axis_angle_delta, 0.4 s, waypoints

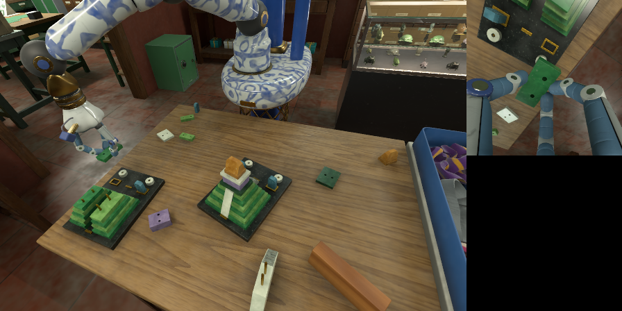R 607 -261 920, 0 5 -100, 0 -100 -5, 23, tips 0 -32 146, 8 10 143, -10 10 142. Base. Camera 896 278 1318, -65 -31 -69, -37 93 -7

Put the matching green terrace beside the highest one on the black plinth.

position: 0.5 -0.6 0.0; rotation: -0.41 -0.89 -0.22 0.6; gripper: 0.9; thumb: 0.0 1.5 -0.5; index: -0.4 -1.2 -0.5; middle: 0.3 -0.8 -0.3
base: 0.0 0.0 0.0
